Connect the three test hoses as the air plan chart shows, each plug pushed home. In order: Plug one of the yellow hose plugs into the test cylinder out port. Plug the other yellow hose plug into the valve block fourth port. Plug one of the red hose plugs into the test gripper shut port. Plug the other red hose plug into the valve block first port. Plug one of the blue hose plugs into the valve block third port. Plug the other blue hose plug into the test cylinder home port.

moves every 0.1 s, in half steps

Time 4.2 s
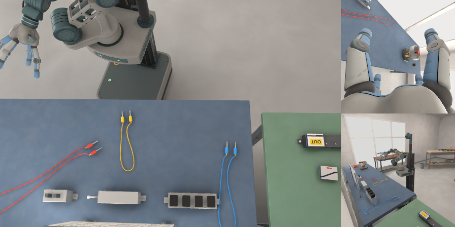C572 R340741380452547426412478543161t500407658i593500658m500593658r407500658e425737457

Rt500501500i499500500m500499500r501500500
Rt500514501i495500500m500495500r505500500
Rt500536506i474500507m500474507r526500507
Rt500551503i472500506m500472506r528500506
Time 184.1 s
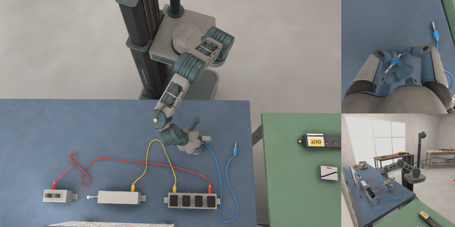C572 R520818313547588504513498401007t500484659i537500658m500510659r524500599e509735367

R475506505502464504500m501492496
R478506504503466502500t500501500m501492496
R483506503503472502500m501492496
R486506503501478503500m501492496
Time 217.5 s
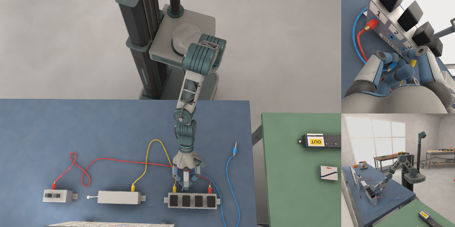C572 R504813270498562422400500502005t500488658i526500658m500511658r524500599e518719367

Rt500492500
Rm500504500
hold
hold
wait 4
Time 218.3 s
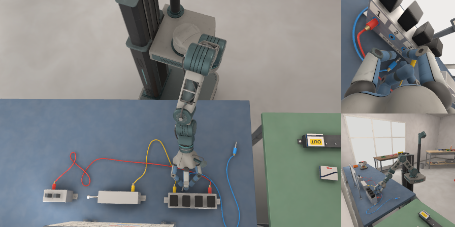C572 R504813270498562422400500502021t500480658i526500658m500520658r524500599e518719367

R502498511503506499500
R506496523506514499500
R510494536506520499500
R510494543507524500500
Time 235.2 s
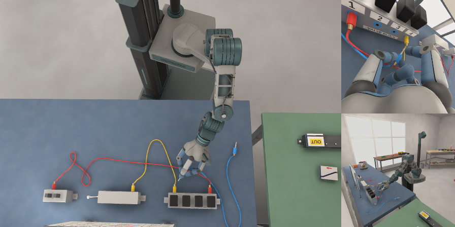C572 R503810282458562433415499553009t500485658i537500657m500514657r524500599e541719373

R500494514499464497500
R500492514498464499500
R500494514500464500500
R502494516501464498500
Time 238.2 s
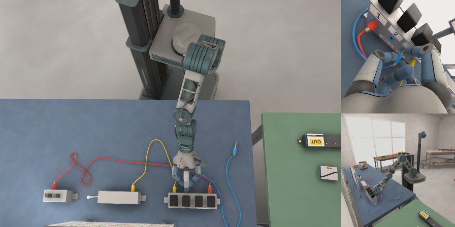C572 R504812269499562421400500502009t500486658i537500657m500513657r524500599e517718367

hold
R501504503
R500508507
R499510512
R500508517
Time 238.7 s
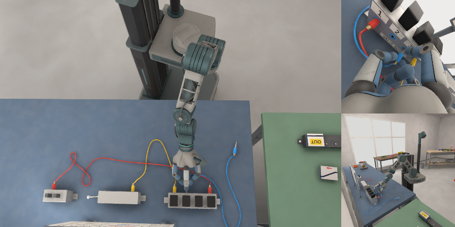C572 R504813270499561421400500502010t500485658i537500657m500514657r524500599e517718367

R499504519
R500502517
hold
R501500503502500501500
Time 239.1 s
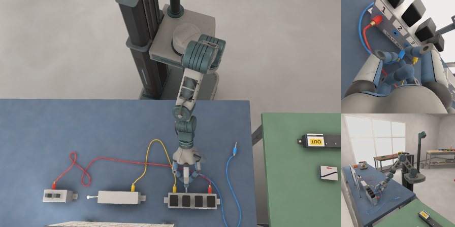C572 R504813274498562421400500502007t500486658i537500657m500512656r524500599e517718368

hold
hold
Rt500502500
hold
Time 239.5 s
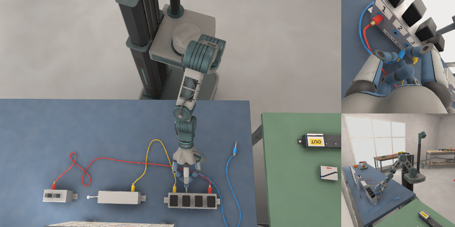C572 R504813274498562422400500502007t500486658i537500657m500512656r524500599e517717368

hold
hold
R499498497
R500498493
R501498491
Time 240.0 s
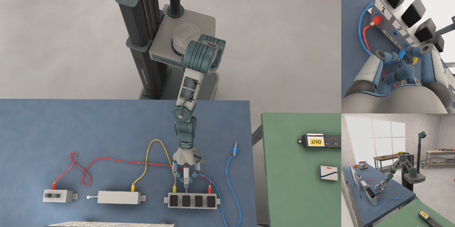C572 R504813273498562422400500502007t500486658i537500657m500512656r524500599e517718368

R500498493
R499498494
hold
hold
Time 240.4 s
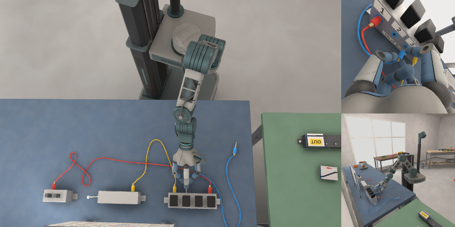C572 R504813272498563422400500502007t500487658i537500657m500512656r524500599e517718368

hold
Rt500486499i490500500m500511499
Rt500483497
Rt500482497m500511499
Rt500498500i496500500m500505501
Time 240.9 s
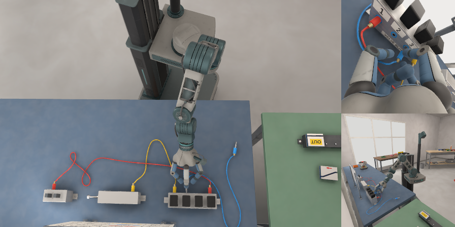C572 R504813272498562422400500502032t500471656i528500657m500522655r524500599e517718367

Rt500507502m500500502
Rt500510502m500497502
hold
Rt500504500
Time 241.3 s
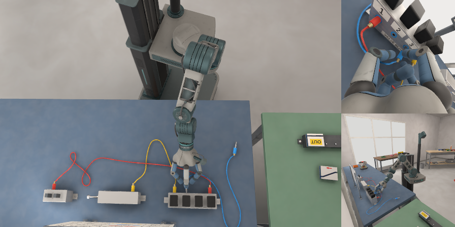C572 R504813272498562422400500502024t500478658i526500657m500521657r524500599e517718368

hold
hold
hold
R500502507
R501502513
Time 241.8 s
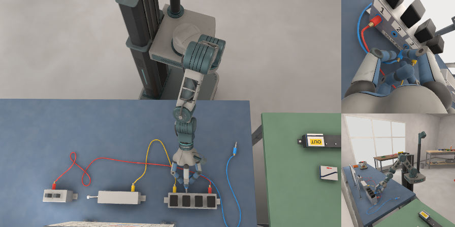C572 R504813272498562422400500502021t500480658i526500657m500520657r524500599e517718368

R502500511
hold
hold
hold
Rt500510500m500489500
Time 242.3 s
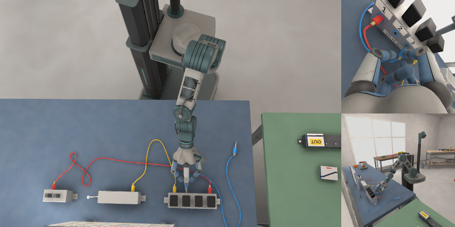C572 R504813274498562422400500502021t500480658i526500657m500520657r524500599e517717368

hold
hold
Rm500494500
Rm500491498
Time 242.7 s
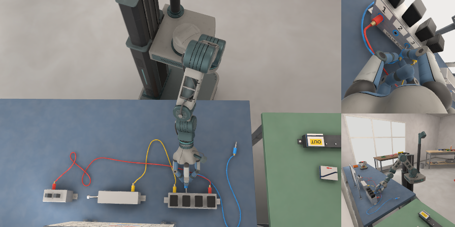C572 R504813274498562422400500502006t500488659i526500657m500513659r524500599e517717368

Rm500489497
Rm500487495
Rm500487493
Rm500489493
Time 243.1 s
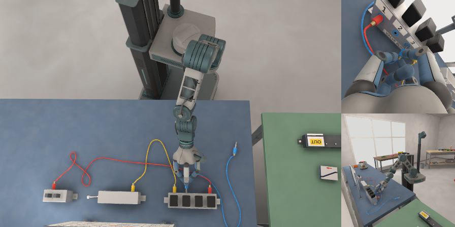C572 R504813274498562422400500502004t500487659i526500657m500509659r524500599e517717368

Rt500506497m500494495
Rt500510495m500497496
Rt500513494m500499497
Rt500514493m500498496
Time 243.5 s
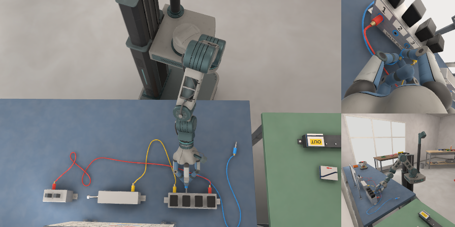C572 R504813274498562422400500502001t500491657i526500657m500511657r524500599e517717368

Rt500512494
R500494500t500508496m500492497
R498490499
hold
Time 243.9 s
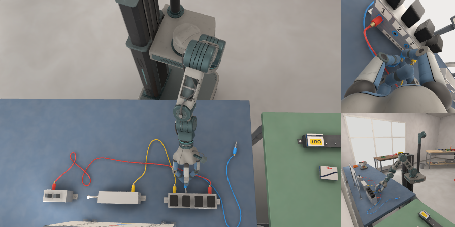C572 R504812274498562422400500502000t500496656i527500658m500513658r524500599e518717369

R499496497t500490504m500493500
R500498490t500486505i498500500m500490499
R500498483t500484505m500487497
R500498478t500490502i498500499m500490496
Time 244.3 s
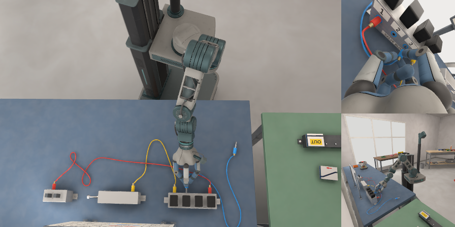C572 R504812273498563422400500502005t500482660i526500658m500506658r524500599e518717368

R503496478t500501499m500495496
R506498487t500509497i500500499m500501498
R506498495t500512497i501500501m500508500
Rt500519494m500509500
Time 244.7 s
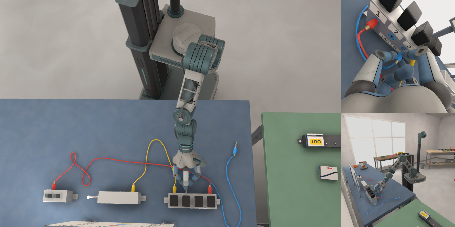C572 R504812270498563422400500502008t500485660i525500657m500511658r524500599e518718367

Rt500522491m500505499
Rt500521489m500498497
Rt500517489m500489496
Rt500511491m500486496
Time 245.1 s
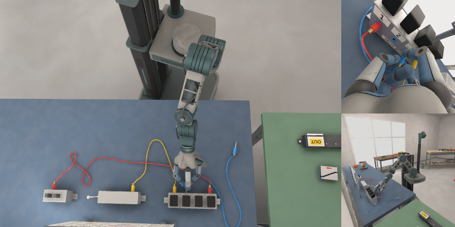C572 R506813269499563422400500501005t500496657i526500658m500519659r524500599e518718367

R487494505t500506492
R487494508
hold
R494494505t500498503i500500499
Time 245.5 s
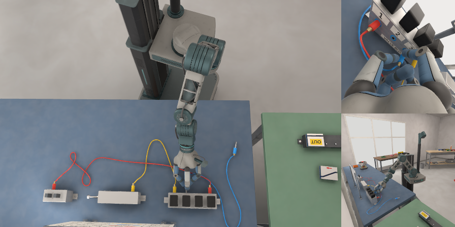C572 R505813270499563422400500501005t500491655i527500658m500515659r524500599e518718367

Rt500497505i499500498
R494494505t500498506
Rt500502502
Rt500485499m500512500
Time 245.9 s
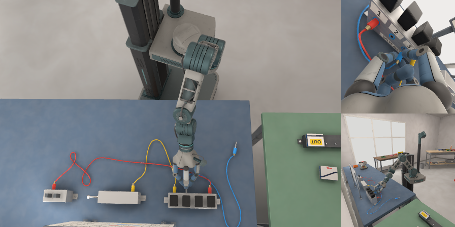C572 R504812270498562422400500502007t500486663i526500656m500511658r524500599e517718367

Rt500484498i501500501m500511500
R502498501t500484497m500511500
Rt500498496m500504500
R502502501t500507498m500499500
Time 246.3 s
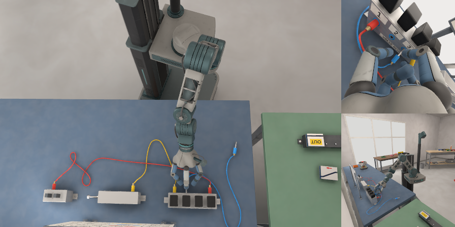C572 R504812270498562422400500502034t500470659i527500657m500522658r524500599e518718368

Rt500509499
R498500499
R498500499t500503500
Rt500502500
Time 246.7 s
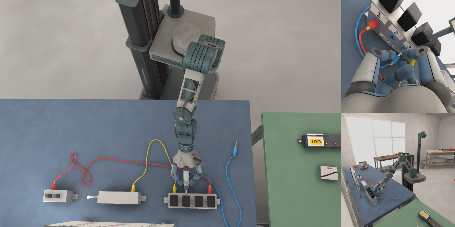C572 R504812270498562422400500502023t500479658i527500657m500520658r524500599e518718367

hold
hold
hold
R500502510
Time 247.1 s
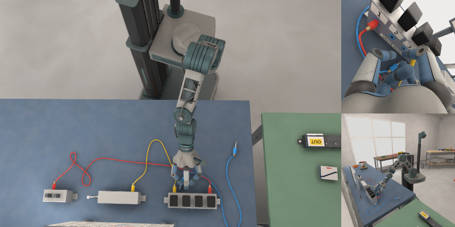C572 R504812270498562422400500502021t500480658i527500657m500520658r524500599e518718367

R500504517
R501502513
hold
hold
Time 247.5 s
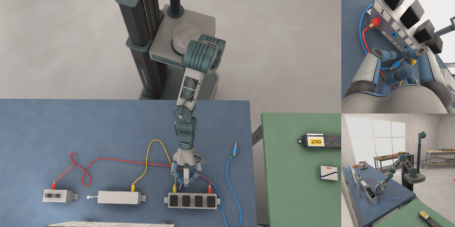C572 R504812273498562422400500502021t500480658i527500657m500520658r524500599e518717368

R502498511501508498500
R504496522504518498500
R509496533508528498500
R510496538508532498500
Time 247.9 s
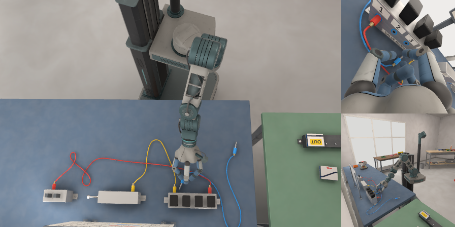C572 R505812277490565424401501513021t500480658i527500657m500520658r524500599e523716372

R509494540508534498500
R509494540508534498500
R506494533507530500500
R505496525506522502500
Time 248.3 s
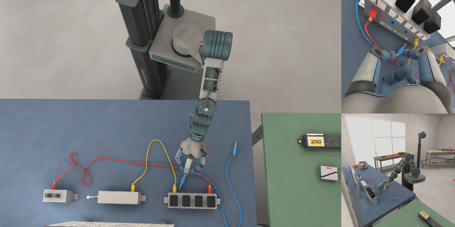C572 R506811284476568431406501534021t500480658i527500657m500520658r524500599e534714377

R503498514504512501500
hold
hold
hold
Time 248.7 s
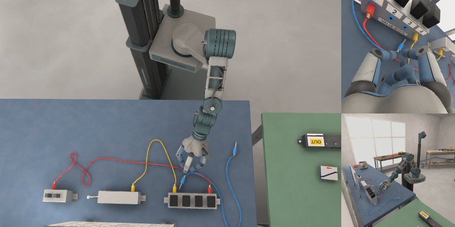C572 R506811287471570435409500541021t500480658i527500657m500520658r524500599e536713378

hold
R492508480493500503500
R484518460489502505500
R480524450488502507500
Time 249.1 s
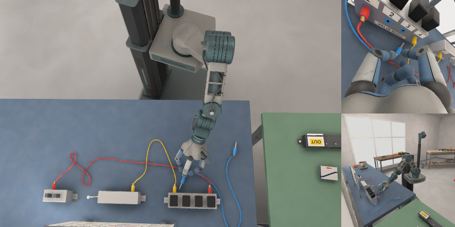C572 R504813281469566432409500541021t500480658i527500657m500520658r524500599e535716374

R483522454488502507500
R487520469
R493522486496500502500
R496522495497500501500
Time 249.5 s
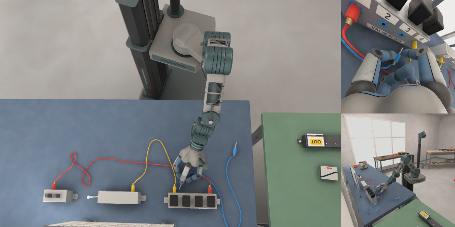C572 R502818276467562429409500542021t500480658i527500657m500520658r524500599e534722367

R498520499
R500512500
hold
Rt500499499
Rm500500499
Rt500498499
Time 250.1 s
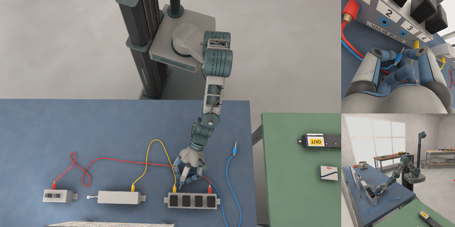C572 R502819275467561428409500542021t500480657i527500657m500520657r524500599e534723365

Rt500499500
Rt500500501
Rt500501502m500501501
Rt500507501i506500499m500495500
R499504502t500507501i506500500m500495500
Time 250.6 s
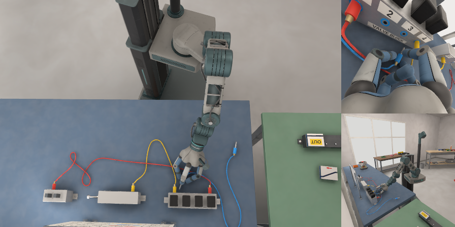C572 R502819275467561428409500542019t500482658i528500657m500519657r524500599e534723365

Rt500507501i506500500m500494499
Rt500507501i506500501m500493498
Rt500509499m500492498
Rt500509496i503500500m500492497
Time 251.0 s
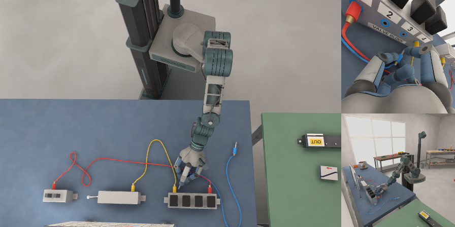C572 R502819275467561428409501542008t500488660i536500658m500515658r524500599e534723365

Rt500507495
Rt500500498
Rt500496499
Rt500495499
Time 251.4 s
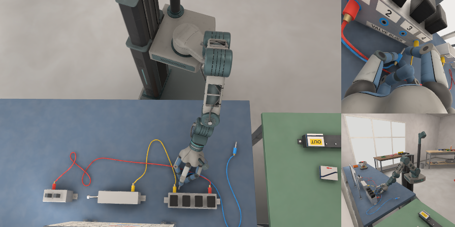C572 R502819275467561428409500542009t500486659i536500657m500513657r524500599e533723365

Rt500498498m500493497
Rt500502497
Rt500507497
Rt500510498
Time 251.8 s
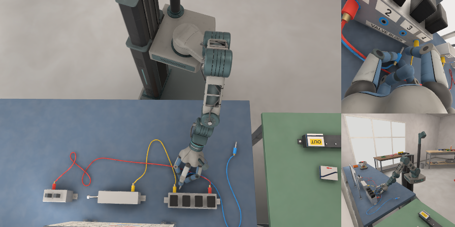C572 R501819275467561428409500542009t500484657i536500657m500511656r524500599e533723365

Rt500501501
Rt500499500m500495498
R500502500
Rt500500499
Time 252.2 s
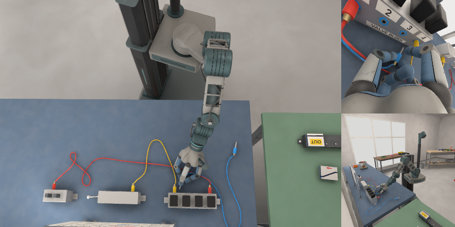C572 R502819275467561428409500542009t500484658i536500657m500511656r524500599e533723365

R502500501t500502499
hold
R502498501
hold
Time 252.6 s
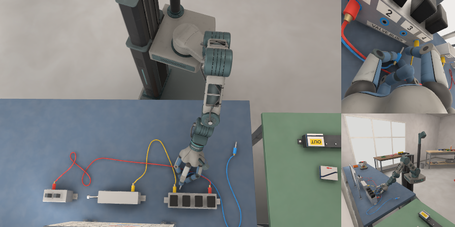C572 R502819275467562429409500542009t500483658i536500657m500511656r524500599e534723365

R500496500
R500494500
R500492500
R500484500
